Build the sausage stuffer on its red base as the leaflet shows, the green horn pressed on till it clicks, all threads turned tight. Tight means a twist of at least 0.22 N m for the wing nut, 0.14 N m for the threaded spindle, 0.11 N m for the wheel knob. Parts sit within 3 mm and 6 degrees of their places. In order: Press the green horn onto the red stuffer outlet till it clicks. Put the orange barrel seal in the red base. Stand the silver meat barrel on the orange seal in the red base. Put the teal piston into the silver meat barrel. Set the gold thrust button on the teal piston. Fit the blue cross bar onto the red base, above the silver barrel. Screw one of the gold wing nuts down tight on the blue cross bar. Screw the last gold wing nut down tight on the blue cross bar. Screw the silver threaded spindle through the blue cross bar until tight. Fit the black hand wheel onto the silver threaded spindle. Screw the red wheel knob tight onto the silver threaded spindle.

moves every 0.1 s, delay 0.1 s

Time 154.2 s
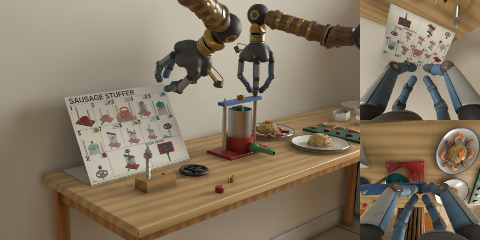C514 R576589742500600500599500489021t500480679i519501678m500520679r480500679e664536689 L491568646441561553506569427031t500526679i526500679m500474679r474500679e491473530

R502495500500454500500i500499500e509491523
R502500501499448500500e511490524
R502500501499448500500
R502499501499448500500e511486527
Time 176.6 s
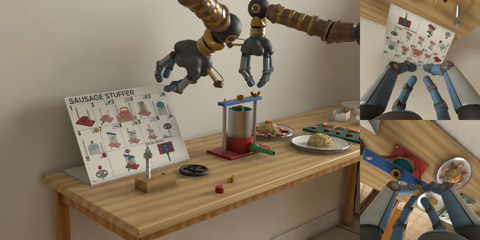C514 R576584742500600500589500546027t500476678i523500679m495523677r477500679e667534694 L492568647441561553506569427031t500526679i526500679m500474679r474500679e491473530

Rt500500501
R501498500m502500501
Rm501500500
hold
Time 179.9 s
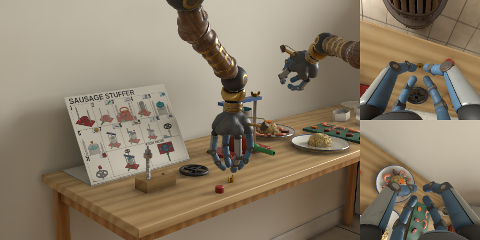C514 R616589778470561574590492543028t500476679i524500679m500524679r477500679e651540623 L542636643500600501521501402031t500525679i526500679m500474679r474500679e504499573

L501499499499500500500
L501504499
L500515499500500499500
L501522498
L501520498500499500500
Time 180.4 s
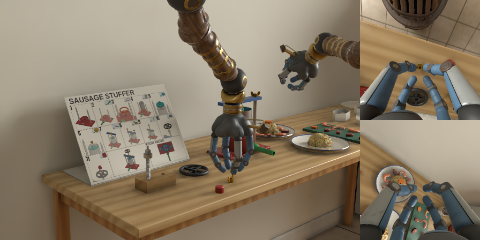C514 R616589778470561574590492543028t500476679i524500679m500524679r477500679e651540623 L542641643501600500521500402031t500525679i526500679m500474679r474500679e506502574

L501515499
L501509500
L501504500e506507496
L501501500e506508492
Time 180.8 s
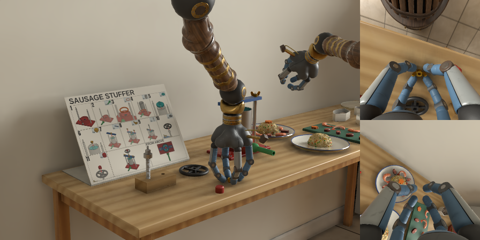C514 R616589778470561574590492543028t500476679i524500679m500524679r477500679e651539623 L542647643500600500522500402031t500525679i526500679m500475679r475500679e509505574

L501501499e506508493
hold
hold
Lt500499500i499500500m500501500r501500500
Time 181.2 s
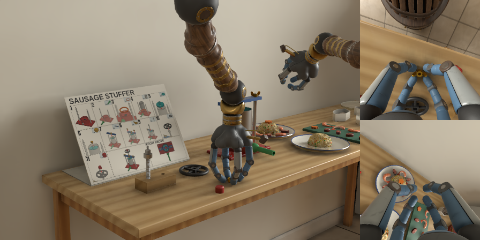C514 R616589778470561574590492543028t500476679i524500679m500524679r477500679e651539623 L542647643500600500522500402031t500525679i526500679m500474679r475500679e511507571

Lt500495500i495500500m500505500r505500500
hold
Lt500495500i495500500m500505500r505500500
Lt500495500i495500500m500505500r505500500
Lt500495500i495500500m500505500r505500500
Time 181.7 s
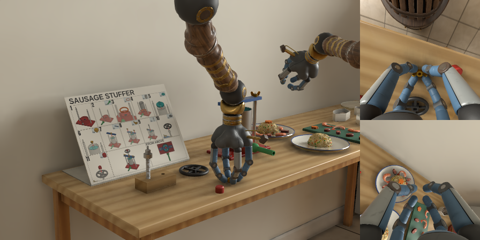C514 R616589778470561574590492543028t500476679i524500679m500524679r477500679e651539623 L542647643500600500522500402021t500520679i521500679m500479679r480500679e511507571

Lt500495500i495500500m500505500r505500500
Lt500499500i495500500m500501500r505500500
Lt500497499i496500498m500504498r504500498
Lt500494496i491500494m500510494r509500494
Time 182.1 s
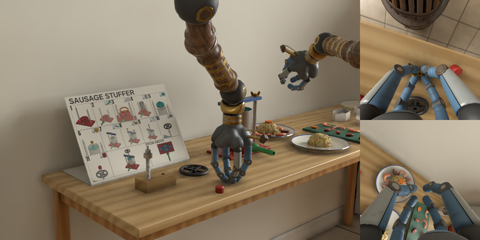C514 R616589778470561574590492543028t500476679i524500679m500524679r477500679e651539623 L542646643500600500522500402015t500517679i517500680m500482679r483500680e511507571

Lt500490494i486500491m500515491r514500491
Lt500490494i486500491m500515491
Li486500492m500514492
Lt500491495
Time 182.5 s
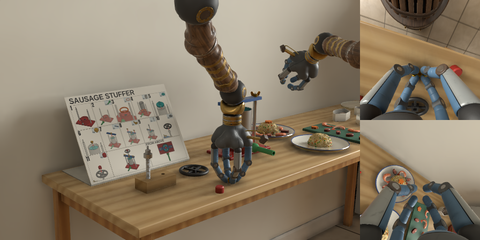C514 R616589778470561574590492543028t500476679i524500679m500524679r477500679e651539623 L542647643500600500522500402012t500515678i516500678m500483678r484500678e511507572

hold
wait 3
L501489502500499500500
L502476505500495500500
L506468513500486500500
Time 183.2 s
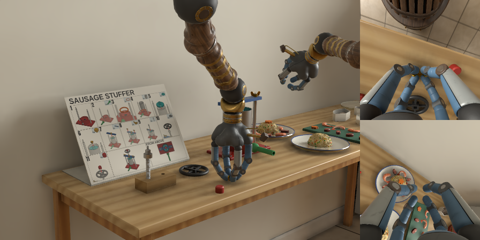C514 R616589778470561574590492543028t500476679i524500679m500524679r477500679e651539623 L543642644500600500525499403012t500515678i516500678m500483678r484500678e509506570

L510466522500476500500
L513466528500471500500e507508503
L514466531500469500500e510509507
L515466531500468500500e513512508
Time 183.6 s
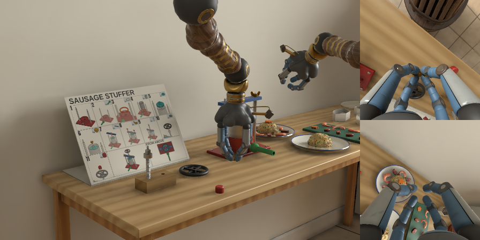C514 R616589778470561574590492543028t500476679i524500679m500524679r477500679e651539623 L547627655501600500562499421012t500515678i516500678m500483678r484500678e511508570

L514466531500468501500e515513510
L513467531500468501500e515513513
L513466531500468500500i487499493e516512515
L514466531500468500500e517511517
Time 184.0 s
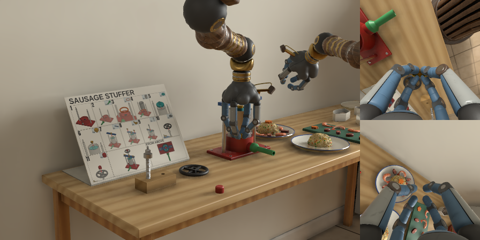C514 R616589778470561574590492543028t500476679i524500679m500524679r477500679e651540623 L553612669501600500592499460012t500515678i516500678m500483678r484500678e518514575

L514466530501468501500e518510519
L513467531501469501500e517508522
L511468532500469500500e516506526
L506470535500468500500e515502530
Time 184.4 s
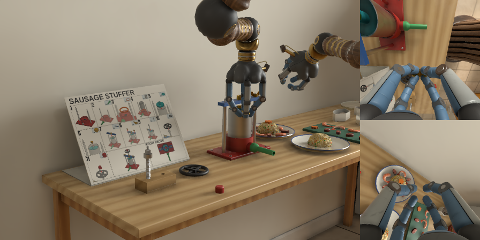C514 R616589778470561574590492543028t500476679i524500679m500524679r477500679e651539623 L559598683501600500600499507012t500515678i516500678m500483678r484500678e526517585

L500471539501468501500e513497533
L489477543501470501500e509490537
L479484546501474500500e505485540
L472491543501480500500e502482537
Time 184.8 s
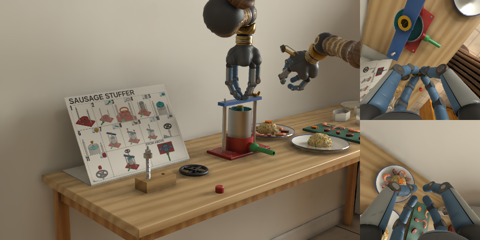C514 R616589778470561574590492543028t500476679i524500679m500524679r477500679e651539623 L554588702501600500586500551012t500515678i516500678m500483678r484500678e530514601

L471497536501486500500e501482531
L477499524502491501500e500487521
L486499513502495501500
L493499506
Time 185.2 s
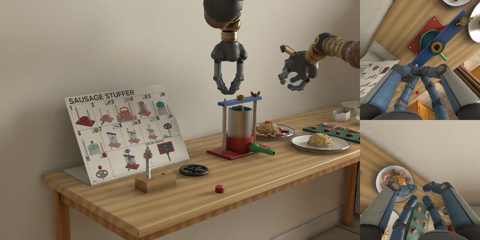C514 R616589779470561574590492543028t500476679i524500679m500524679r477500679e651539623 L545587714501600500577499564012t500515678i516500678m500483678r484500678e531508611

L496499502501499500500
L497499500
hold
hold
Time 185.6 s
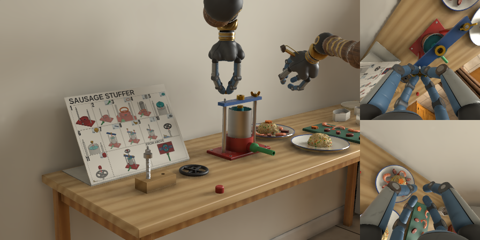C514 R616589778470561574590492543028t500476679i524500679m500524679r477500679e651539623 L544587715501600500576499565012t500515678i516500678m500483678r484500678e531507612

L500499499
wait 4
L499499498
hold
hold
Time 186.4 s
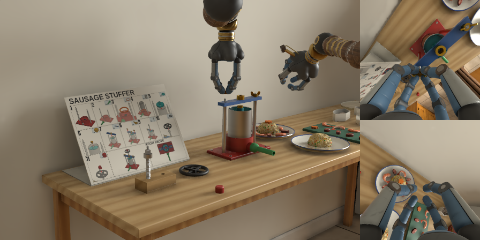C514 R616589778470561574590492543028t500476679i524500679m500524679r477500679e651539623 L543587715501600501576499564012t500515678i516500678m500483678r484500678e531507611

L500499498
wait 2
L501504498500500501500
L501508497
L501506497
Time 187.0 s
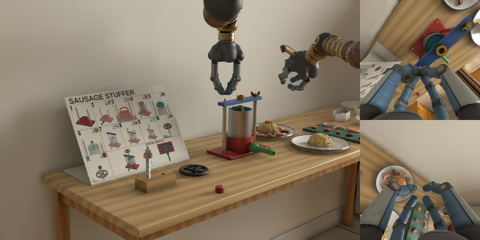C514 R616589778470561574590492543028t500476679i524500679m500524679r477500679e651539623 L544589715500600500576500564012t500515678i516500678m500483678r484500678e531508611

L500502498
hold
hold
hold
L500504498501500501500
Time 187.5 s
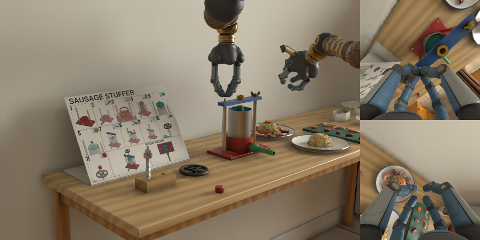C514 R616589778470561574590492543028t500476679i524500679m500524679r477500679e651539623 L543590715500600501576500564012t500515678i516500678m500483678r484500678e531508611

L500508498
L500508498501500500500
L500506499
L500504499
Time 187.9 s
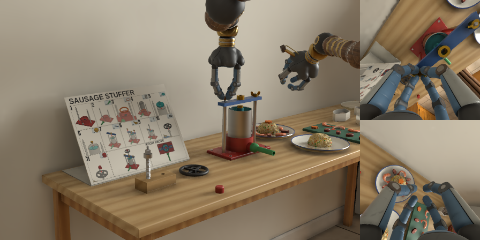C514 R616589778470561574590492543028t500476679i524500679m500524679r477500679e651539623 L543593715500600502576499564012t500515678i516500678m500483678r484500678e533510610

hold
L500500499
hold
hold
L500500498500521500500e493492503
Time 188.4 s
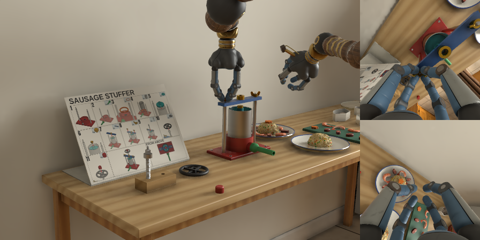C514 R616589778470561574590492543028t500476679i524500679m500524679r477500679e651539623 L544594715500600502576499564012t500515678i516500678m500483678r484500678e533510610

L500500498500543500500
L500500498500551500500e487485505
L500500498500551500500
L500500498500551500500e489485507
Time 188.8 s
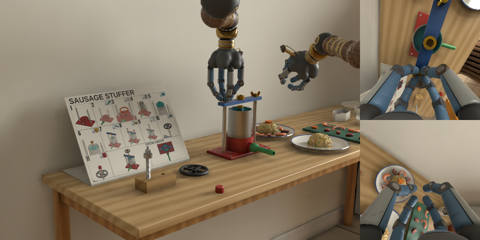C514 R616589778470561574590492543028t500476679i524500679m500524679r477500679e651539623 L544594715500600502600500500012t500515678i516499678m499483678r484502678e527504612

L500500498500551500500i488501494m502513493r514497492
L500500498500551500500
L499500498500550500500e491485508
L499500498500549500500
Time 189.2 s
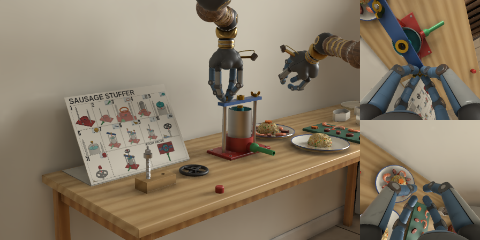C514 R616589778470561574590492543028t500476679i524500679m500524679r477500679e651539623 L543594714501600501572500430012t500515678i516499678m499483678r484501678e523498614

L499500498499548500500
L499500498499548500500e495486510
L499500498500549500500
L500500498500549500500e494482511
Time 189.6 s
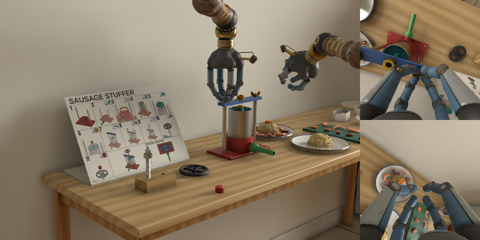C514 R616589778470561574590492543028t500476679i524500679m500524679r477500679e651540623 L543594714501600500506500400012t500515678i516499678m499483678r484501678e520493617

L499500499500548501500
L499499499500548501500e498485511
L499499499500549500500
L499500499499549500500t500491495i487502493m502514493r513497493
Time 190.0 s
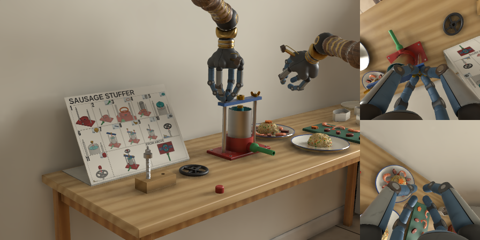C514 R616589778470561574590492543028t500476679i524500679m500524679r477500679e651539623 L543594714500600499437500423012t500515678i516499678m499483678r484500678e518486620

L499499499500548500500e499489509
L500499499500548501500
L500500499500549501500
L500500499500549500500m502515492e500491507
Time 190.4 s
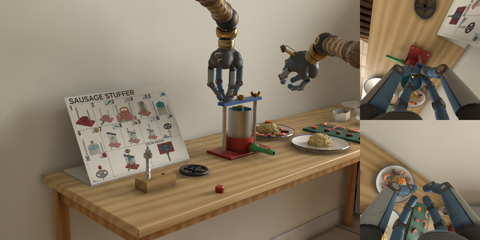C514 R616589778470561574590492543028t500476679i524500679m500524679r477500679e651539623 L543594714499600499401499486012t500515678i516499678m500483679r484500678e517481623

L500499499500548500500
L500499499500548501500
L500500499500549501500e501492506
L500500499500549500500
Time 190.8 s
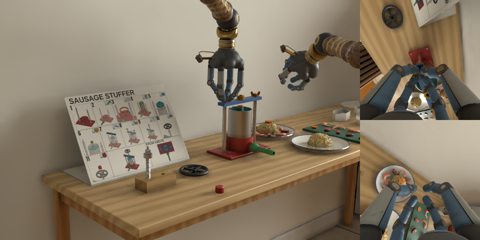C514 R616589778470561574590492543028t500476679i524500679m500524679r477500679e651539623 L543594715498600500417499556012t500515678i516499678m500483679r484500678e517477625

L500499499500549500500
L500499498500548500500e499493505
L500500498500548500500
L500499498500534501500
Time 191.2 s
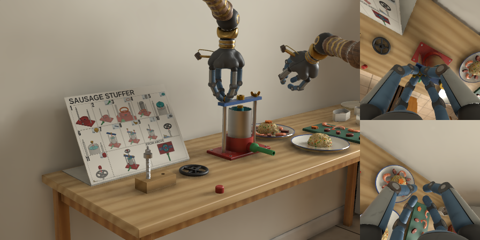C514 R616589778470561574590492543028t500476679i524500679m500524679r477500679e651540623 L543594715499600501477499597012t500515678i516499678m499483678r484500678e516474627

L500499498500514500500
R500499498
hold
Lt500492496i489501494m503513493r513497493
Lt500496498i495501497m501506497r506499497
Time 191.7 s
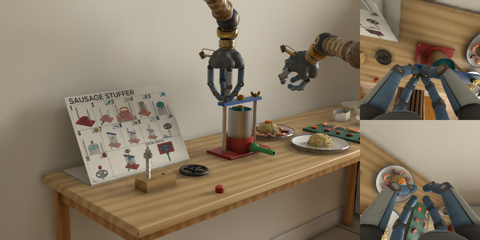C514 R616589778470561574590492543028t500476679i524500679m500524679r477500679e651540623 L543594715499600501489499599014t500516679i516500678m499482679r483501679e516474627

Lt500501500i501500500m500499500r499500500
hold
Lt500501500i502500500m500498500r499499500
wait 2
L500490498t500501499r500500499
L500477498500499499500
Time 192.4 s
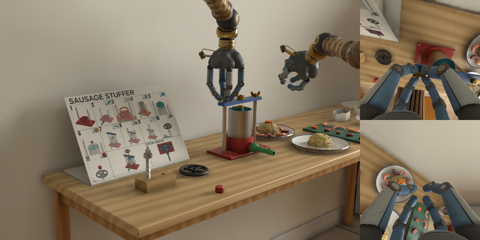C514 R616589778470561574590492543028t500476679i524500679m500524679r477500679e651540623 L543593715499600501489499599017t500518679i518500678m499481679r481500679e515473626

L501478498500485499500e495505491
L501490498500464499500m501500500e504535481
L501498498500452499500t500501501i501500500r499500501e510542482
L499500498500450500500
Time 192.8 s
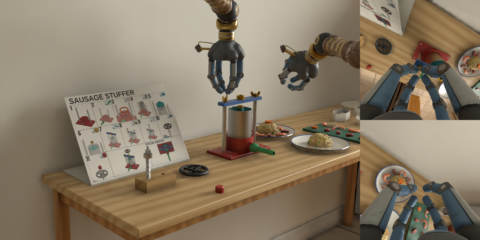C514 R616589778470561574590492543028t500476679i524500679m500524679r477500679e651539623 L543587714500600500447500585018t500518678i518500678m499480679r481500678e515482619

L500501499500451501500t500501501
L501501498500451500500
L501500499500451500500e506513496
L501499499500451500500
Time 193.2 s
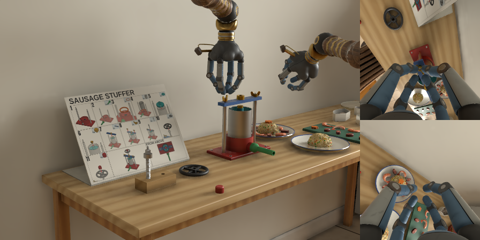C514 R616589778470561574590492543028t500476679i524500679m500524679r477500679e651539623 L543587714500600500403500525019t500519679i519500678m500480679r480500679e517489617

L501499498500452500500
L500499498500452501500e508511497
L501500499500451500500
L501500499500450500500
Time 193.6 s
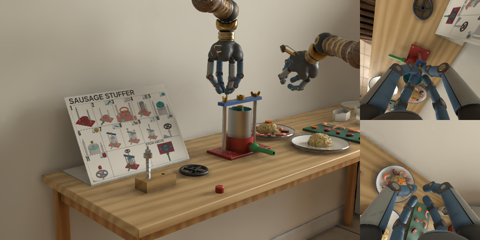C514 R616589778470561574590492543028t500476679i524500679m500524679r477500679e651539623 L543587714500600500412500453019t500519679i519500678m500480679r480500679e520495615

L501500498500449500500e509513497
L500499499501449500500
L500499499501449500500
L501500498500449500500e512513498
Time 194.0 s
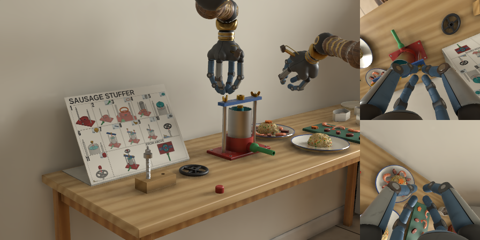C514 R616589778470561574590492543028t500476679i524500679m500524679r477500679e651539623 L543587714500600501470501404019t500519679i519500678m500480679r480500679e525502612

L501499499500449500500
L500499499500449500500
L501500498500449500500e513512499
L501499499500449501500
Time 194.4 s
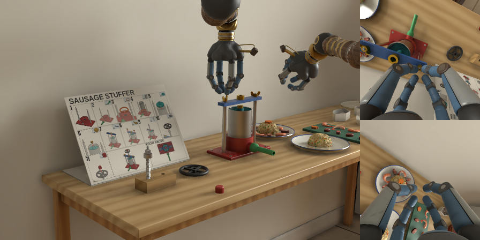C514 R616589778470561574590492543028t500476679i524500679m500524679r477500679e651539623 L543587714500600500546500411019t500519679i519500678m500480679r480500679e530508611

L500499499500449501500
L500500498501449500500e513511499
L501499498501449500500
L501499499501449500500
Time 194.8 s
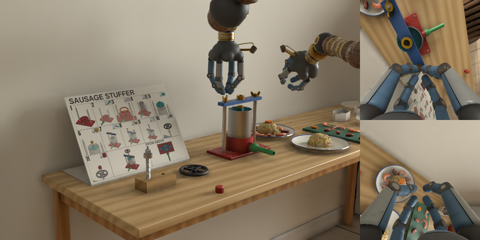C514 R616589778470561574590492543028t500476679i524500679m500524679r477500679e651539623 L543587714500600500595500470019t500519679i519500678m500480679r480500679e537513610

L501503498500457500500
L500512499500477501500e507503503
L500517499500502501500
L500512499500528500500
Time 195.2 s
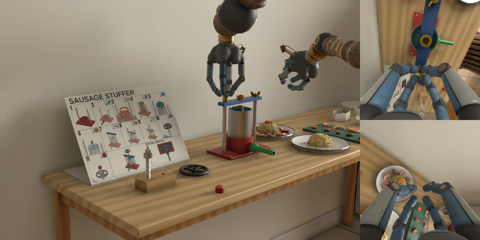C514 R616589778470561574590492543028t500476679i524500679m500524679r477500679e651539623 L543592714500600500600500505019t500519679i519499678m500480679r480500679e540515610

L500505499501544500500
L500501498501549500500i501501501e486489502
L500500498500550500500i501502501
L500499498500550500500
